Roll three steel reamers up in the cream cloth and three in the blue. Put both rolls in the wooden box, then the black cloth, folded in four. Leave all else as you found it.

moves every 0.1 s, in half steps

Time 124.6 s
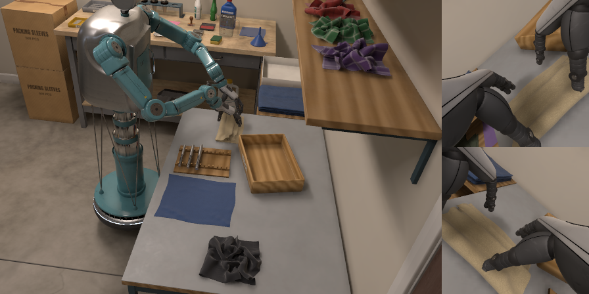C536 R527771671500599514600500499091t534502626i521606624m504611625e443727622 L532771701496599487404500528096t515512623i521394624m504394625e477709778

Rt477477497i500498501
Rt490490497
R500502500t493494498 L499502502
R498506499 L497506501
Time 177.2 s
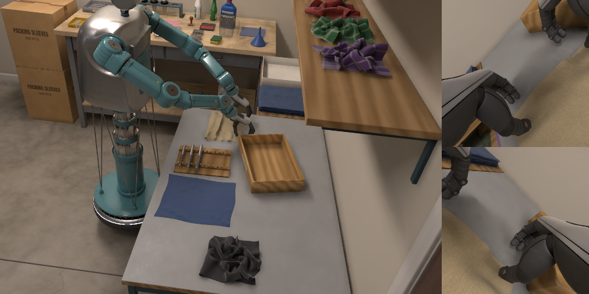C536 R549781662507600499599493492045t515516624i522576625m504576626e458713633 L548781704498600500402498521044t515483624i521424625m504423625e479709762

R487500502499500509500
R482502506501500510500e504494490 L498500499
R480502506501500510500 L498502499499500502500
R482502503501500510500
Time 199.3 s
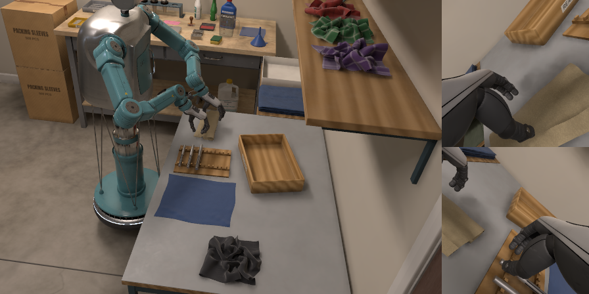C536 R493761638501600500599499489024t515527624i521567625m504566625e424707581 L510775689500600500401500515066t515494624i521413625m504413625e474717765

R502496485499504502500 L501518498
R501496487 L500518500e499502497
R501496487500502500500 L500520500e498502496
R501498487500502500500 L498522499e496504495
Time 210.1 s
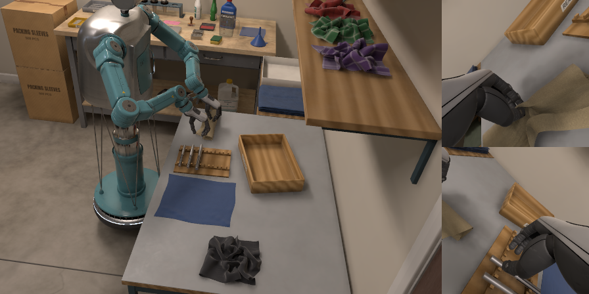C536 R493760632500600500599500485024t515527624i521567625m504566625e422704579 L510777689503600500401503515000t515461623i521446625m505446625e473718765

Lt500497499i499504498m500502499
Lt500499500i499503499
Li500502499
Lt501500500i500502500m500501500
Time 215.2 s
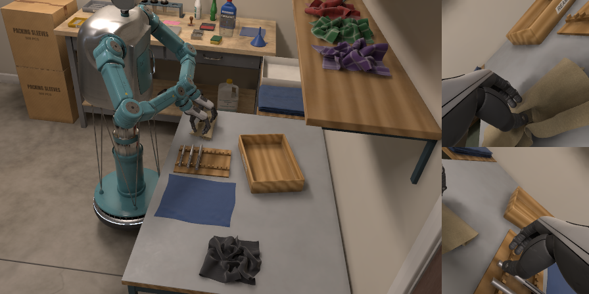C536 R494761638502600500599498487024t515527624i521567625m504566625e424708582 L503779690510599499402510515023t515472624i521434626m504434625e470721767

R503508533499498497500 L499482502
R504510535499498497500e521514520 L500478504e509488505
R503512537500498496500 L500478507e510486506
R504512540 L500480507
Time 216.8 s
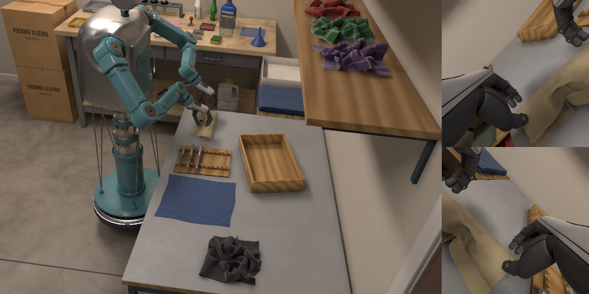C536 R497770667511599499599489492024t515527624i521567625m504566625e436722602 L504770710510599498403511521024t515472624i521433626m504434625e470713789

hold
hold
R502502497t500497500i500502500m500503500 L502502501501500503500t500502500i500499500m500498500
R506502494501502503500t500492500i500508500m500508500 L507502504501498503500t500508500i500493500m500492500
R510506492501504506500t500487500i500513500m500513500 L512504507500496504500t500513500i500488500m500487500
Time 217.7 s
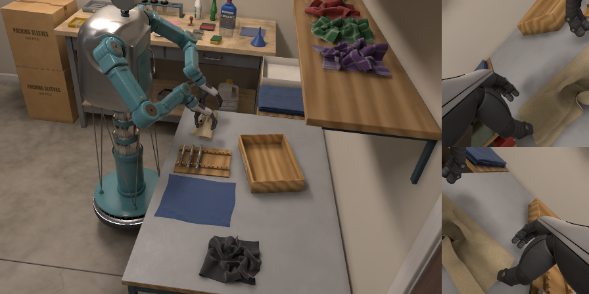C536 R501773664504600499599496489059t515510624i521584625m504584625e438721603 L508772713504600499402504517059t515490625i521416626m504416625e471712789

R516512486500506507500 L516514512501496506500
R512512491 L514514508501496506500
R509514494501502503500 L509512505
R505516496 L505514503
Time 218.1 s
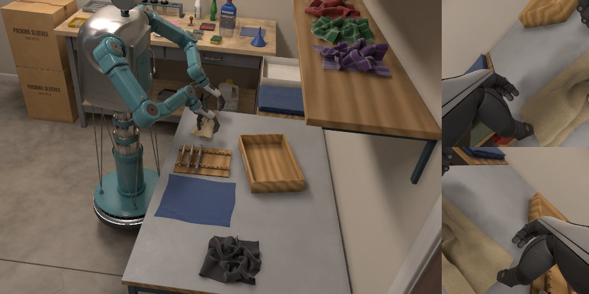C536 R503775662501600500599499486059t515510624i521584625m504584625e438721603 L511775715500600500401500515060t515491624i521415626m504416625e471712789

R501516498 L502516501
R499518502 L500518500
R500520500 L498520499
R498520499 L498522499
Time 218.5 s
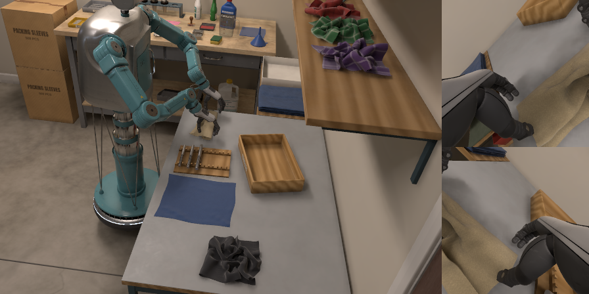C536 R503779661500600500599500485060t515510624i521584625m504584625e438722604 L511778715500600500401500515060t515491624i521415626m504416625e470714788

R498520499 L500520500e500502496
R500518500 L502518501
R500516500 L502514501
R500512500 L500512500
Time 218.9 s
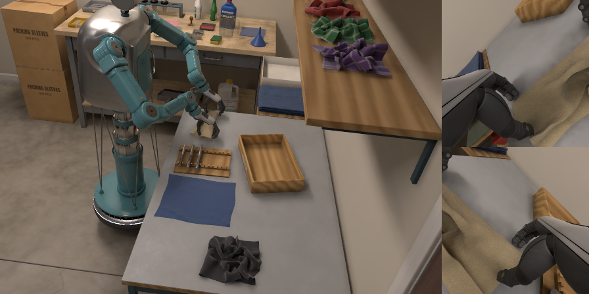C536 R503783661500600500599500485060t515510624i521584625m504584625e437723605 L511783715500600500401500515060t515491624i521415626m504416625e470715788

R500508500 L498508499
hold
Lt501500500
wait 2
Rt500507500i500494500m500494500 Lt501493500i500504500m500506500
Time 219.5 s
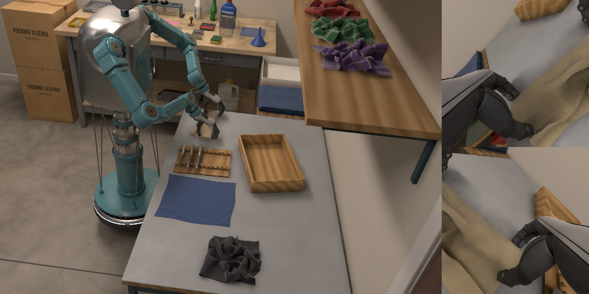C536 R503784661500600500599500485060t515510624i521584625m504584625e437724605 L511784715500600500401500515060t515491624i521415626m504416625e469715787

Rt500513500i500489500m500489500 Lt500488500i500510500m500511500
Rt500513500i500488500m500488500 Lt500488500i500511500m500512500
Rt500511500i500488500m500488500 Lt500489500i500512500m500512500
R502502501t500504499i500497499m500498499 Lt500491500i500507500m500505500
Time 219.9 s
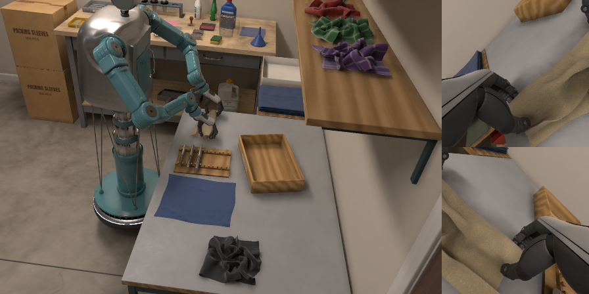C536 R503784661500600500599500485032t515523625i521569625m504569625e437723605 L511784715500600500401500515034t515478625i521429626m504430626e469715787

Rt501517496i499489497m500494498 Lt500497500i500506500m500505500
Rt503529490i499482494m500490496 Lt501496500
Rt503529489i499481494m500489497 Lt501494498i500507498m500503499
R500500500t502518493i500487496m500492498 Lt502482495i499513496m500506498
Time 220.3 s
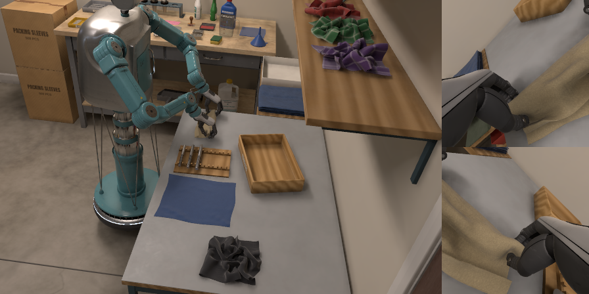C536 R503784661500600500599500485003t516542619i520558622m504562622e437724605 L511784715500600500401500515026t515475624i521434625m504434625e469715787

Rt501509497i500491498m500496500 Lt502477493i499515495m500508497
Rt501505499i500494499m500498500 Lt502486496i499509497m500505498
Rt500501501i500496500m500498501 Lt501496500i500503500m500502500
Rt500499501i500498500 Lt501501501i500501501m500499501
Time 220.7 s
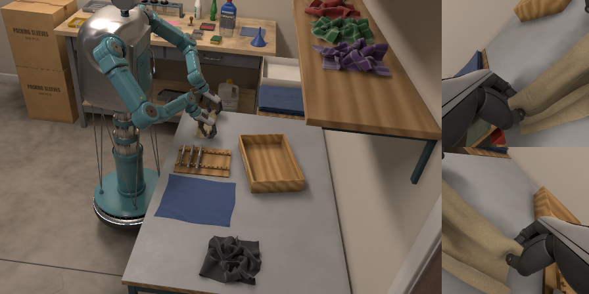C536 R503784661500600500599500485004t516540621i521558624m504560624e437724605 L511784715500600500401500515006t515462622i520443624m504440623e469715787

Rt499498502i500499501m500499501 L501500498t500503502i500500501
Rt499497502 Lm500500501
Rt499497501i500500501 Lt500502501
Lt500502501
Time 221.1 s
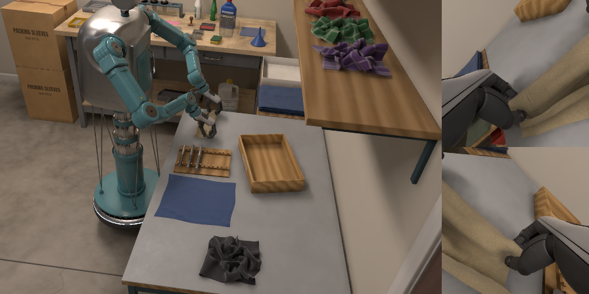C536 R503784661500600500599500485007t515536623i521558625m504559624e437724605 L511784715500600500401500515010t515466623i520442624m504440624e469715787

Li501500501
R499500502t500498501 Li501499501
Rm500500501 Lt501501500
Rt500498501i500501500
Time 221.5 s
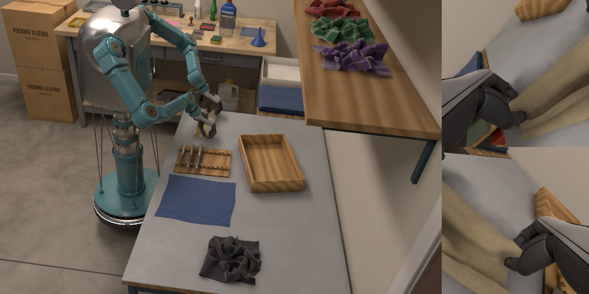C536 R503784661500600500599500485009t515535624i521558625m504560625e437724605 L511784715500600500401500515012t515467624i521442625m504440625e469715787

Lm500501501
Rm500499500
R502502501
hold
hold
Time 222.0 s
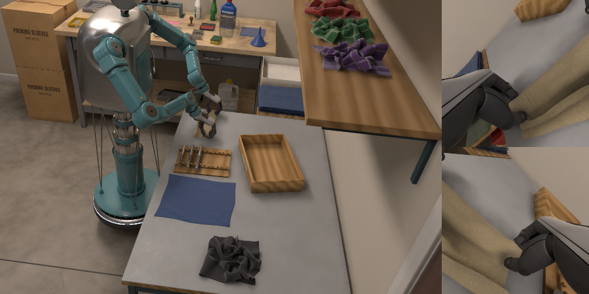C536 R503784662500600500599500485010t515534624i521559625m504559625e437724606 L511784715500600500401500515012t515468624i521442625m504441625e469715787

hold
Rt501507498i500495499m500498499 Lt501493499i499505499m500502499
Rt502518494i500488496m500494497 Lt502482494i499512496m500506497
Rt503528488i499482492m501491496 Lt503472488i499518492m500510495
Rt504528487i499482492m501490496 Lt504472487i499519491m500509496
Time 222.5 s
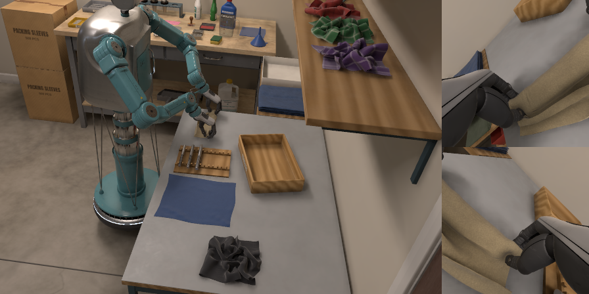C536 R503784662500600500599500485003t515539623i520555624m504557624e437724606 L511784715500600500401500515000t514460622i522445624m504448622e469715787

Ri499482492 Lt504475488
Lm500503499
R500500500t503528486i497481491m500489495 L501502498t505475488i499520491m500504499
Li499521491
Lt505475488
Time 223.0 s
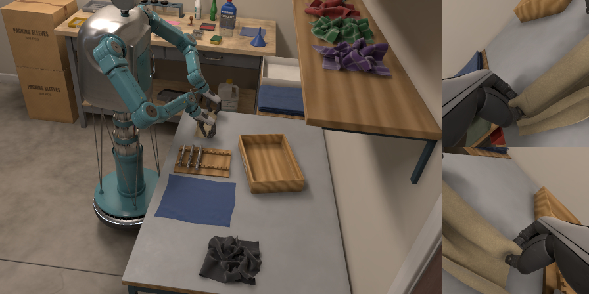C536 R503784662500600500599500485002t515539623i520556624m505557625e437724606 L511784714500600500401500515000t513459622i520445625m504452621e469715787

Ri499480491m500489495 Lt506474488i500522490m501504499
Lt506473487i499522490
Rt504529486 Li499523490
Rm501489495 Li498523489m500504498
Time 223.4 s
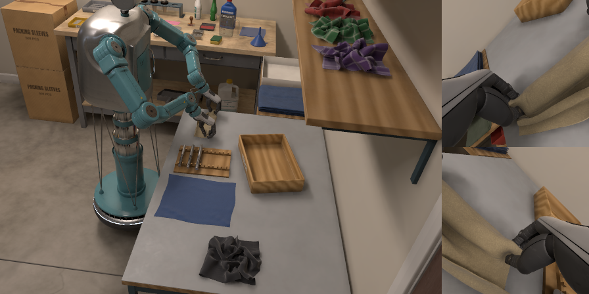C536 R503784662500600500599500485002t516539623i522555625m504556625e437724606 L511784714500600500401500514000t514458622i522446626m505453622e470715787

Lt505473487
Ri497480491m501488495 Li497523489
L498502499t505472486m500504498
R500498500m500488494 L498500499
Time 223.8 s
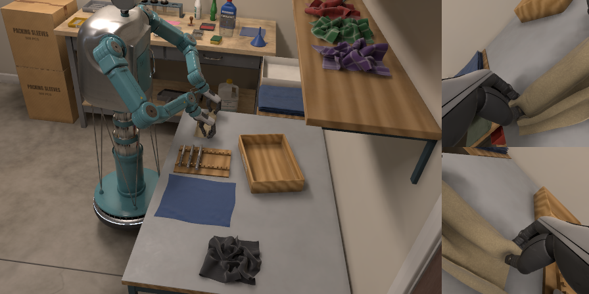C536 R503784662500600500599500485002t516538623i522555625m505556625e437724606 L511784714500600500401500514000t514458623i522446626m505454622e470715787

R500496500t503530485i498479490 L500498500
R502492501 L501494498i497524488
R502488501 L501490498
R503486499i500479490 L501486498
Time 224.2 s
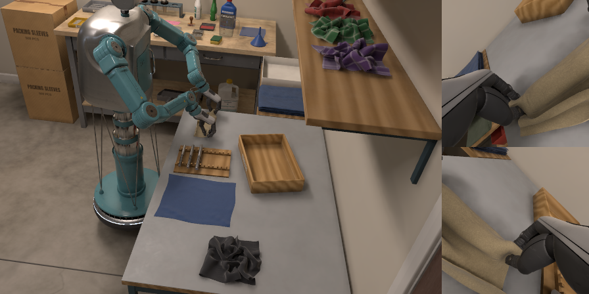C536 R503782662500600500599500485002t515538623i519555625m504556625e437723605 L511783714500600500401500514000t513458622i522446626m504454622e470715787

R503484499 L503484499
R503482499e508488495 L503482499
R502482501 L503482499
R502482501 L500482500
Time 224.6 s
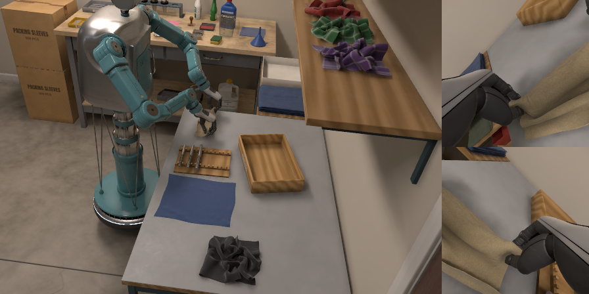C536 R504779662500600500599500485002t515538623i521555625m504556625e438722605 L512779714500600500401500515000t513458622i522446626m504454622e470713788

R500484500 L500484500
R501484498 L501486498
R500488500 L503488499
R500490500 L502492501
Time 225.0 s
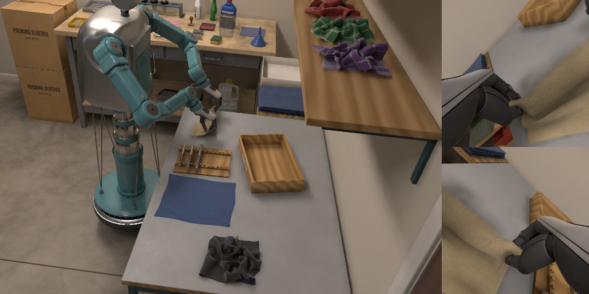C536 R504776662500600500599500485002t515538623i521555625m504556625e439721604 L512776714500600500401500515000t513458622i522446626m504454622e471713788

L502494501
L500496500
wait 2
R500498500
hold
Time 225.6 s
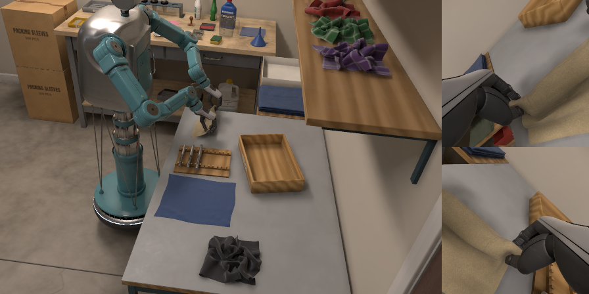C536 R504776662500600500599500485002t515538623i521555625m504556625e439721604 L512776714500600500401500515000t513458622i522446626m504454622e471712788

hold
R503496499 L502496501
R506492499 L504492500
R508488498 L507488500
R510486499 L510486499
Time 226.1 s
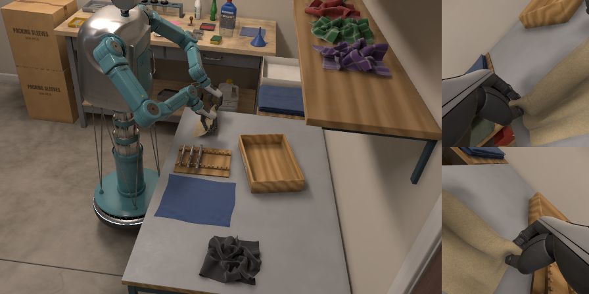C536 R505775662500600500599500485002t515538623i521555625m504556625e439720604 L513775714500600500401500515000t513458622i522446626m504454622e471712788

R513482498 L513484498
R513480498 L514480497
R515478498 L515478498
R515478498 L515478498
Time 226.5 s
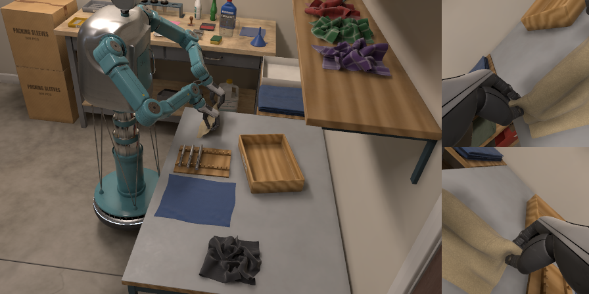C536 R508772661500600500599500485002t515538623i521555625m504556625e441719604 L515772713500600500401500515000t513458622i522446626m504454622e473710788

R517478499 L518478497
R517478499 L518478497
R518478497 L518478497e512482496
R517478496 L515478498
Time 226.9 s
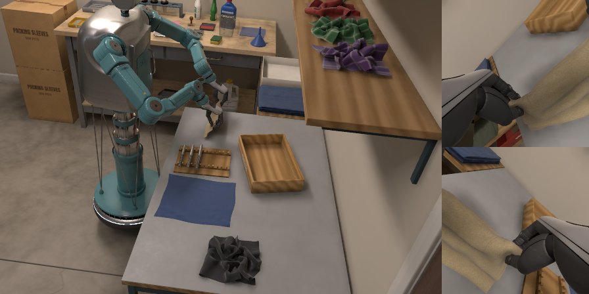C536 R512767661500600500599500485002t515538623i521555625m504556625e443717605 L520767713500600500401500515000t513458622i522446626m504454622e475707787

R514480497 L513480498
R513482498 L513482498
R511484497 L511484497
R508488498 L508488498
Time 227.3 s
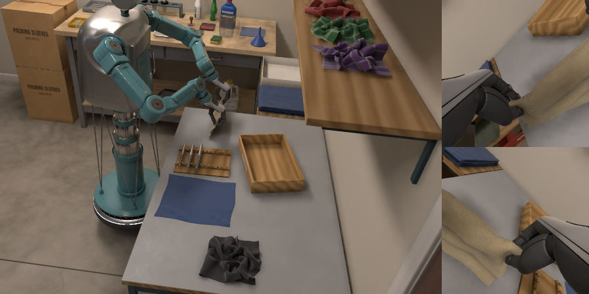C536 R514764660500600500599500485002t515538623i521555625m504556625e445715605 L522764713500600500401500515000t513458622i522446626m504454622e476705786

R506492499 L506490499
R503494499
L502496501
hold
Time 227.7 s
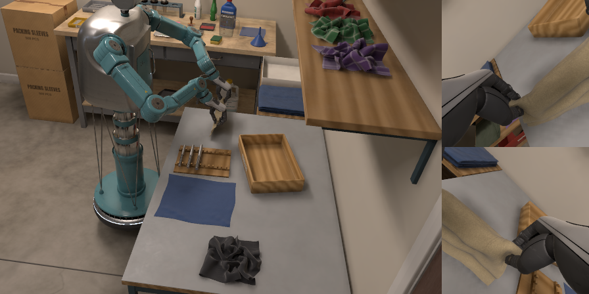C536 R516762660500600500599500485002t515538623i521555625m504556625e446715605 L523763712500600500401500515000t513458622i522446626m504454622e476705786

hold
hold
hold
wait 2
R497500501 L497500501
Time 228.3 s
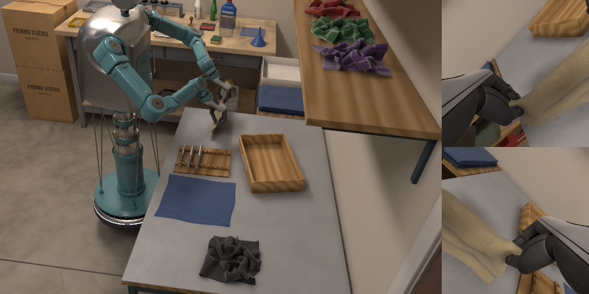C536 R515762660500600500599500485002t515538623i521555625m504556625e446715605 L523762712500600500401500515000t513458622i522446626m504454622e476705786

R497504501 L497504501
R496508500 L494510501
R494512501e499500497 L493512500
R492512502 L492512502
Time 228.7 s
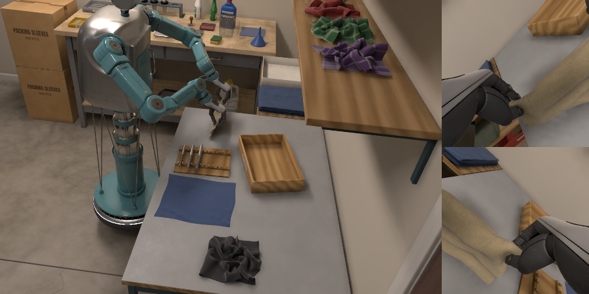C536 R515764660500600500599500485002t515538623i521555625m504556625e445715605 L522764713500600500401500515000t513458622i522446626m504454622e476706786

R490510501 L492510502
R488508500 L489508503
R487508502 L486506500
R485506502 L485506502
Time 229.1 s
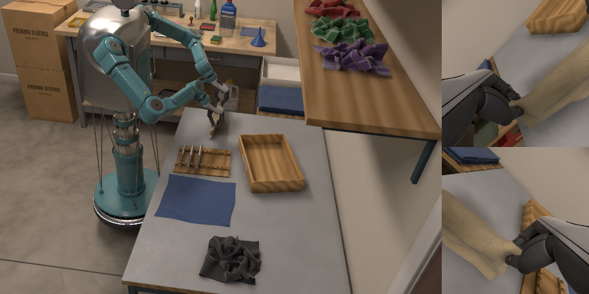C536 R512767660500600500599500485002t515538623i521555625m504556625e444716605 L520767713500600500401500515000t513458622i522446626m504454622e475707787

R482504503 L483506504
R482502503 L482504503
R479504503 L479504503
R479506503 L479506503
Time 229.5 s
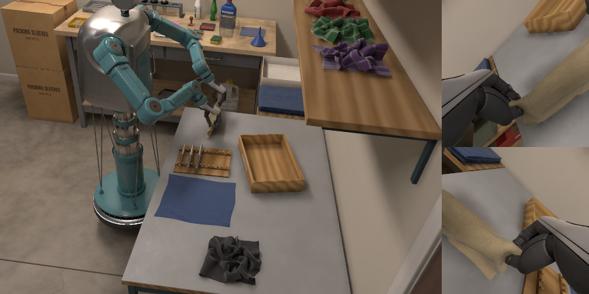C536 R509768661500600500599500485002t515538623i521555625m504556625e442717604 L516768713500600500401500515000t513458622i522446626m504454622e474709788

R482506503 L480506502
R482508503 L482508503
R480510502 L482510503e497500505
R480512502 L481512505
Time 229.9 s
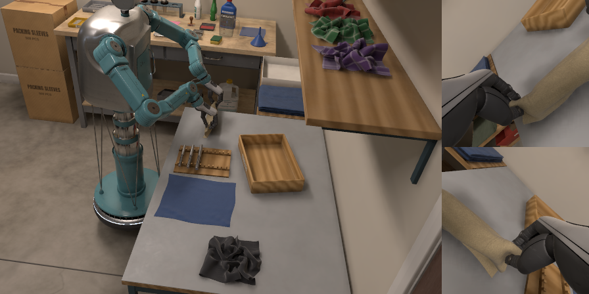C536 R504770662500600500599500485002t515538623i521555625m504556625e440719603 L512770714500600500401500515000t513458622i522446626m504454622e472710789

R482512503 L482510503
R485510502 L485510502
R489506503 L490506501
hold
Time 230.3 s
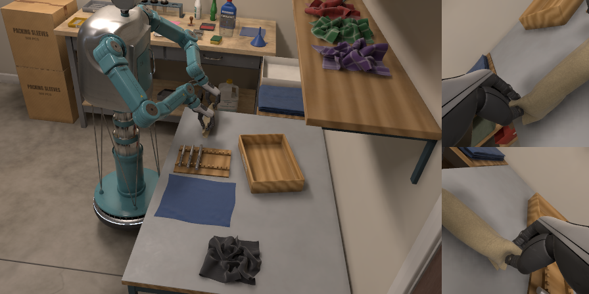C536 R501773662500600500599500485002t515538623i521555625m504556625e438720603 L509773714500600500401500515000t513458622i522446626m504454622e471711790

L497500501
R500498500
hold
hold
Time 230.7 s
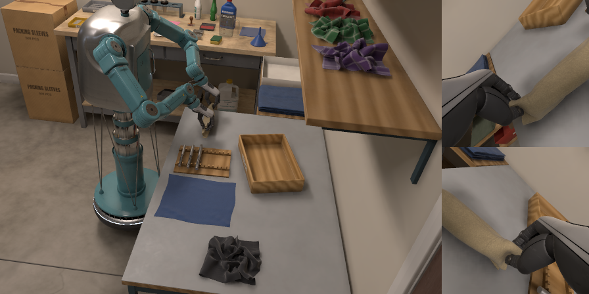C536 R501773662500600500599500485002t515538623i521555625m504556625e438720603 L509773715500600500401500515000t513458622i522446626m504454622e471711790

hold
hold
hold
R496502500 L496502500
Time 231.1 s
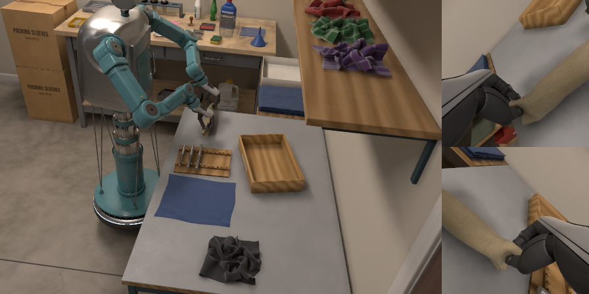C536 R501773662500600500599500485002t515538623i521555625m504556625e438720603 L509773715500600500401500515000t513458622i522446626m504454622e471711790

R490506501 L490506501
R485512502 L485512502
R479514503 L481514505
R479516503 L479516503
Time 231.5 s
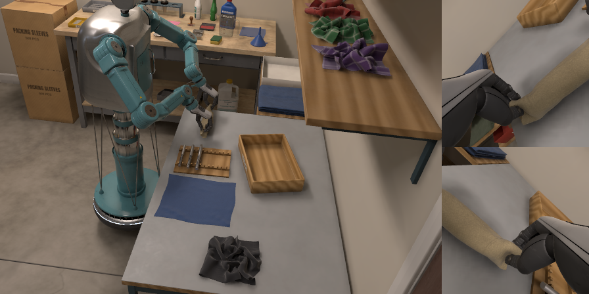C536 R498775663500600500599500485002t515538623i521555625m504556625e436722603 L506775715500600500401500515000t513458622i522446626m504454622e470713790

R482514503 L482516503
R486514500e497502498 L487514502
R490512501 L489512503t506472486
R493510500 L490510501
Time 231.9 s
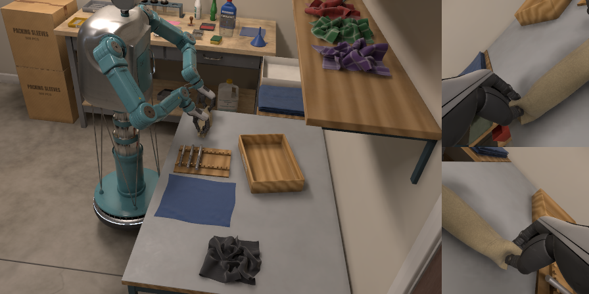C536 R495779663500600500599499485002t515538623i521555625m504556625e435723602 L503779715500600500401500515000t513458622i522446626m504454622e468715791

R492510502 L492510502
R493508500 L493510500m500504498
R494508501 L494510501
R496508500 L494510501
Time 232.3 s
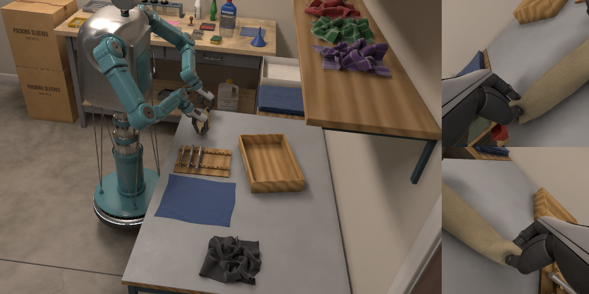C536 R494781663500600500599500485002t515538623i521555625m504556625e434724603 L502781716500600500401500515000t513457622i522446626m504454622e467716791

R494506501 L494508501i497525488m501505498
R496506500 L496506500
R497506501 L497506501
L497506501t505471485
